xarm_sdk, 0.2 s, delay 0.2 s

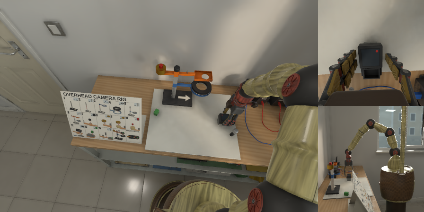R 577 -1 899, 0 0 -100, 96 26 0, 72. Camera 42 216 1730, 48 19 -86, 36 -93 0
arm.set_servo_cartesian([576.6, -1.0, 898.6, 179.8, 0.0, 105.2])
arm.set_gripper_position(464)

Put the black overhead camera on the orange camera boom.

arm.set_servo_cartesian([575.8, -2.2, 899.3, 179.7, 0.0, 105.2])
